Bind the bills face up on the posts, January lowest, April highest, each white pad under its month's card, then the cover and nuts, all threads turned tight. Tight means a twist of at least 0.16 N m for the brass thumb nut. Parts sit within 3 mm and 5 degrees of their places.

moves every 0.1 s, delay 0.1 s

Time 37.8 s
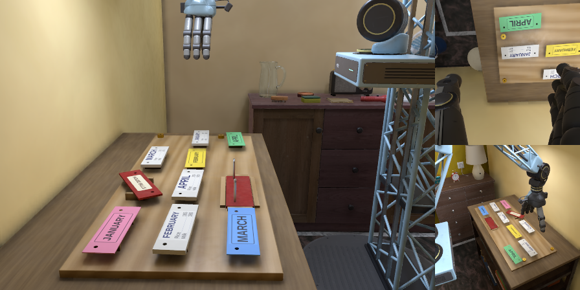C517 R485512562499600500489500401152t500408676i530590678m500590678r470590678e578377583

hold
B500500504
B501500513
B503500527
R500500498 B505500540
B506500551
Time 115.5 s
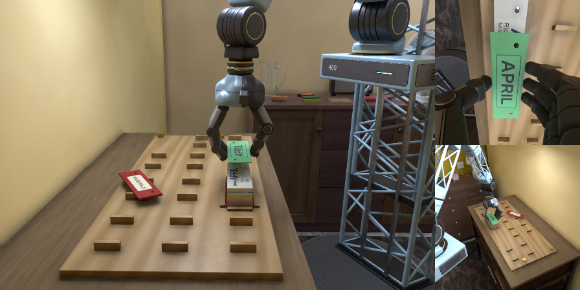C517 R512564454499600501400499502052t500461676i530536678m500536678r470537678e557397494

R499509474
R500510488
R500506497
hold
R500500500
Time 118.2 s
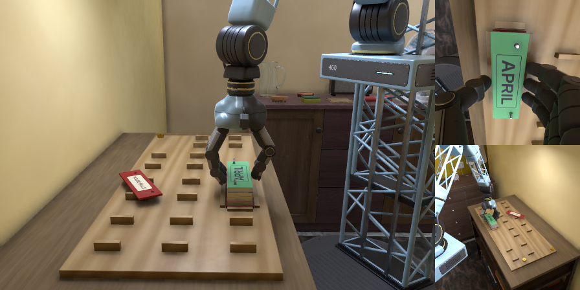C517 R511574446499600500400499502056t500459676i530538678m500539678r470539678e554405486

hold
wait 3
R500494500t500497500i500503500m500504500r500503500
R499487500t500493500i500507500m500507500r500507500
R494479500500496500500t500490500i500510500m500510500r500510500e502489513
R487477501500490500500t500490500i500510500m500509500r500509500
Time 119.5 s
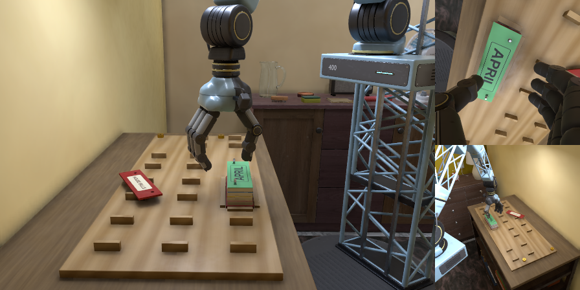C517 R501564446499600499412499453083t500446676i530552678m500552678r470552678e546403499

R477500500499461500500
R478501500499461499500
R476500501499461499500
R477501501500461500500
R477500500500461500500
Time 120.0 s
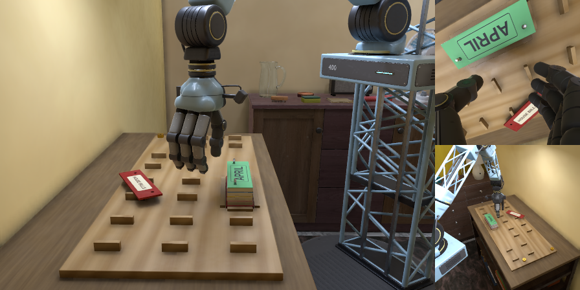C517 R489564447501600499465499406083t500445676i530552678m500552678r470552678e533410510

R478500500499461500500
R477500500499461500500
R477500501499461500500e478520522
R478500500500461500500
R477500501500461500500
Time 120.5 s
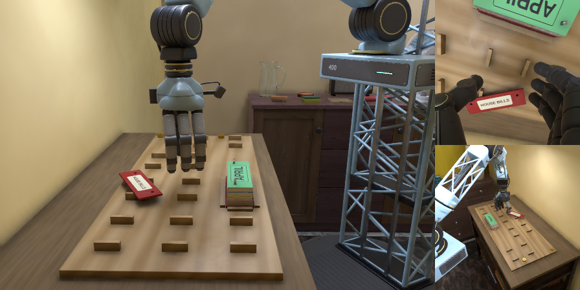C517 R477564447501600499535499406083t500445676i530552678m500552678r470552678e522420521

R478500500499460500500
R478501500499460500500
R477501500499461500500
R477502500500461500500
R477503500500461500500
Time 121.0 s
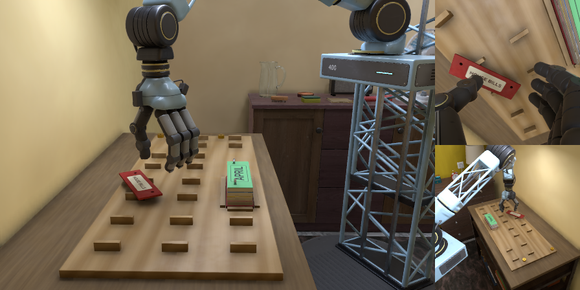C517 R465564447502600500588498453083t500445676i530552678m500552678r470552678e513431528

R479505500499461500500
R479507500499462500500e486527510
R482512500499468500500e487527507
R485516500500476500500e490524502
R491517500500486501500
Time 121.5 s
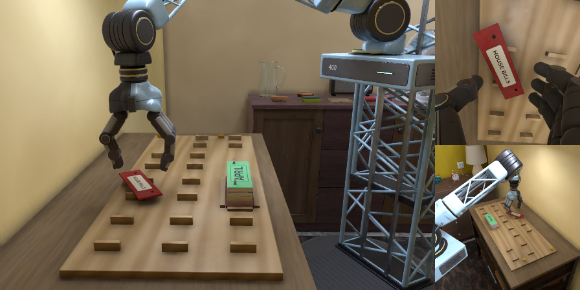C517 R454568447503600500599497516083t500445676i530552678m500552678r470552678e507445532

R497514500
R500508500
hold
hold
hold
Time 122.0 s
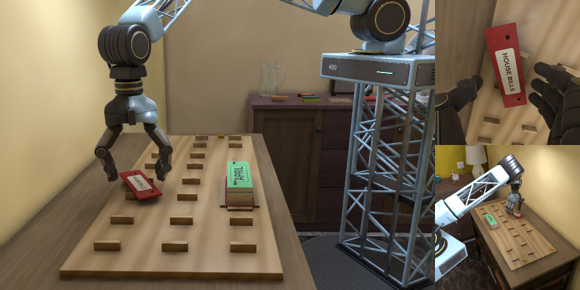C517 R452573447502600501597498524083t500445676i530552678m500552678r470552678e506448531

R501504500
R502508499
R503513498
R503515498
R502514499
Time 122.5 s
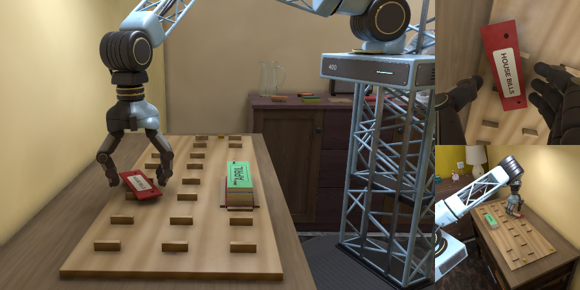C517 R453578446502600501597498524083t500445676i530552678m500552678r470552678e505450530

R501510500
hold
R500501500
Rt500502500i500498500m500498500r500498500
R500500500t500505500i500495500m500495500r500495500
Rt500508500i500491500m500491500r500491500
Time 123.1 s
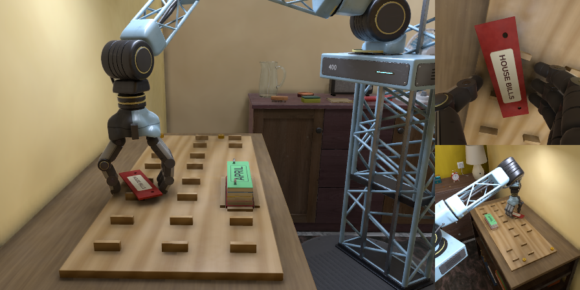C517 R453581446502600501597498524082t500446676i530551678m500551678r470551678e505452529

Rt500511500i500490500m500489500r500489500
Rt500512500i500489500m500489500r500489500
Rt500503500i500499500m500499500r500499500
Rt500504499i500498500m500498500r500498500
Rt500504499i500497500m500497500r500497500
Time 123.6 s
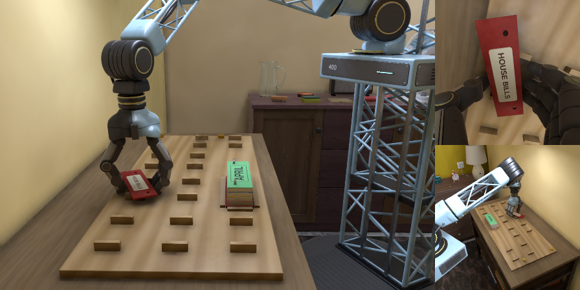C517 R453581446502600501597498524059t500457676i530540678m500540678r470540678e505452529

hold
hold
Rt500504500i500498500m500498500r500497500
Rr500496500
Ri500498500m500498500
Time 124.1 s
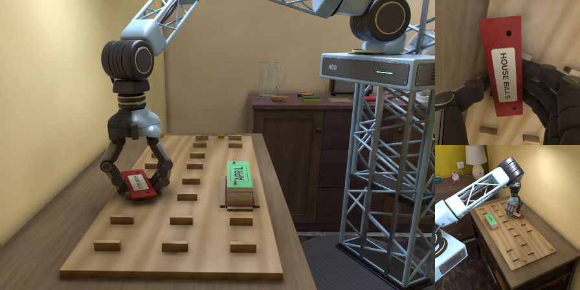C517 R453581446502600501597498524053t500460676i530537678m500536678r470539678e505452529

Rt500504499i500497499r500495499
Rt500506499m500497499r500494499
hold
Rt500507499i500498500m500497499r500494499
Rr500493499
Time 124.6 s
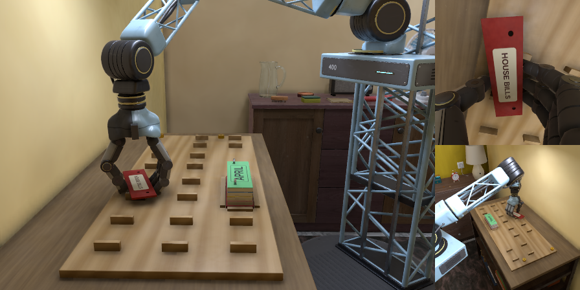C517 R453581446502600501597498524050t500461676i530533677m500535678r470538678e505452529

Rm500496500
hold
R500499500
R500494500
R500487500
R502475500
R505466500500502500500
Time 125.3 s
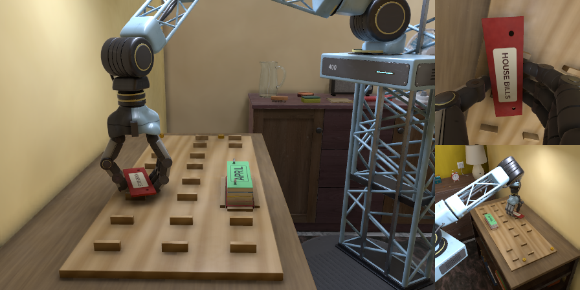C517 R453577446502600501597498524050t500461676i530533678m500535678r470538678e506448530

R512467501500511500500e509474506
R519476502500522499500
R521487502501531499500
R520492502501536499500
R521496501500538500500
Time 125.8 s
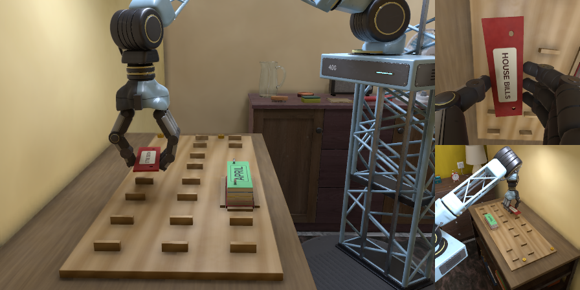C517 R461565447502600500599498490050t500461676i530533678m500535678r470538678e512434531

R521498501500539500500
R521499502501539499500
R520500502501538499500e512482491
R520500502500538500500
R521499502500538500500
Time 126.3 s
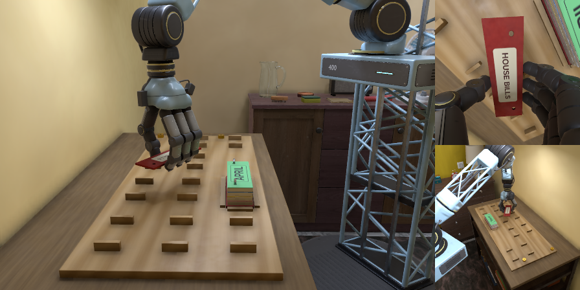C517 R472564447502600499569498428050t500461676i530533678m500535678r470538678e519423525

R522499501500538499500
R521499501500538499500
R520499502500539500500
R521499501500539500500
R521500501500538500500
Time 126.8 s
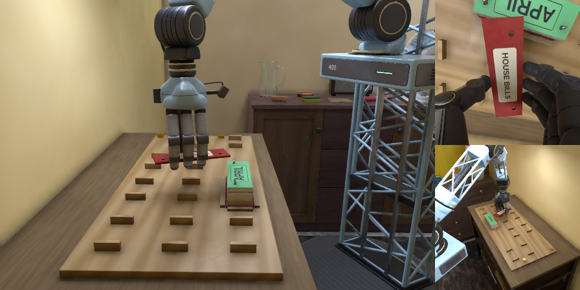C517 R483564448501600497505497400050t500461676i530533678m500535678r470538678e529412517

R520500502500538500500
R521499502500538500500
R521499501500538500500
R521499501501538500500
R521500502501538500500
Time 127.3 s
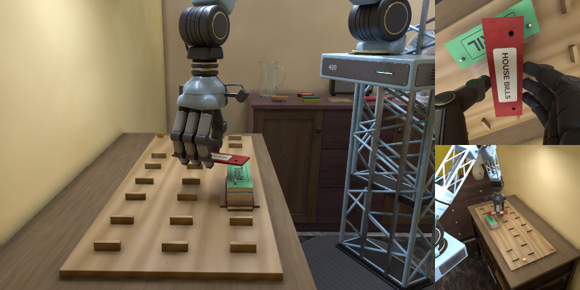C517 R494564449499600496440496420050t500461676i530533678m500535678r470538678e541404506

R521499501500538500500
R521500502500538500500
R520500502500538501500
R521502501501538501500
R519503501501534500500
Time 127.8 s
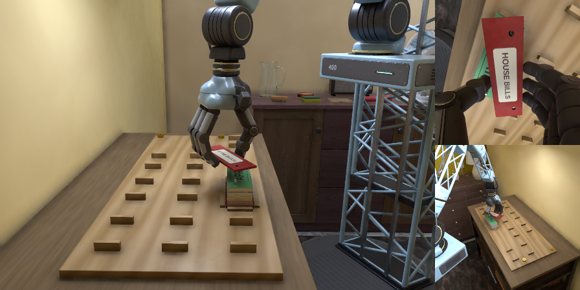C517 R505564450496600498402496478050t500461676i530533678m500535678r470538678e554399494

R515505500500528500500
R510508501500517500500
R507510501
R504507501
Re499501501
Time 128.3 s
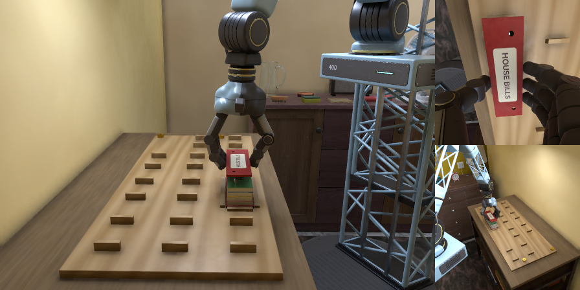C517 R511568450496600499401496513050t500461676i530533678m500535678r470538678e558400488

hold
R500500500500500500500
hold
R500502500500501501500
R500505500499501502500
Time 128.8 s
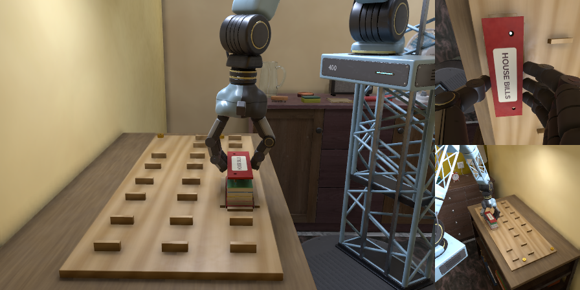C517 R511568450496600499401496512050t500461676i530533678m500535678r470538678e558400488

R501508500
R500509501
hold
R500502500
hold
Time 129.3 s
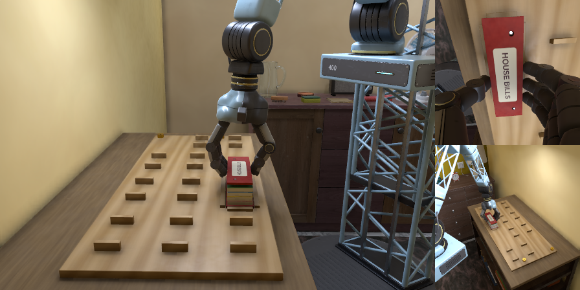C517 R511572450494600499401495513050t500461676i530533678m500535678r470538678e557401487

hold
R500502500
R500505500
hold
hold
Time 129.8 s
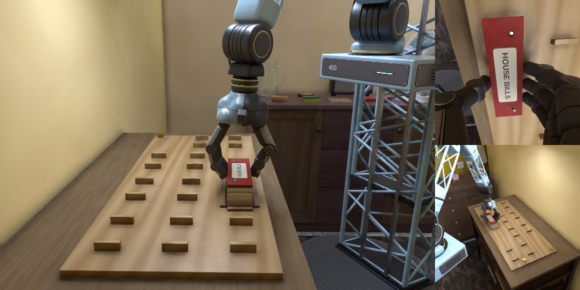C517 R511573450494600499401495513050t500462676i530533678m500535678r470538678e557402486

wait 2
Rt500506499m500497499r500494499
Rt500497503i500506501m500505502r500504501
Rt500478506i500539504m500521504r500529504
Rt500458504i500574491m500544503r500566492
Rt500456499i500570484m500546498r500575479
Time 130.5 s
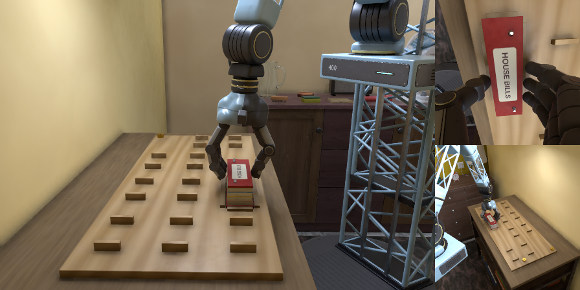C517 R511573450494600499401495513075t500450680i530557682m500549682r470556682e557402486

Rt500468495i500545481m500529496r500553477
Rt500483495i500520487m500516496r500522486
Rt500490497i500513490m500507498r500509492
Rt500494498r500505496
Rt500498499i500506496m500499500
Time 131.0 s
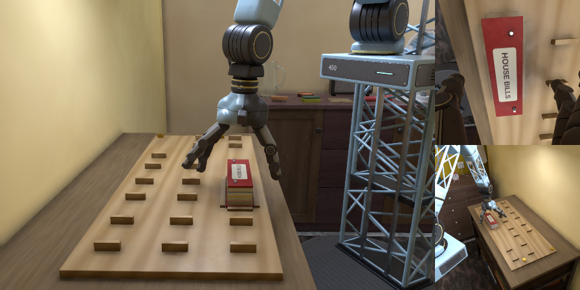C517 R511573450494600499401495513152t500409677i530621660m500590678r470622659e557402486

R500495500t500504499m500495500
R499488502t500507499m500492500
R495480509500498500500t500509499m500491499
R490476518500495500500t500510499m500490499
R482482532500488499500t500509500m500490500e493487529
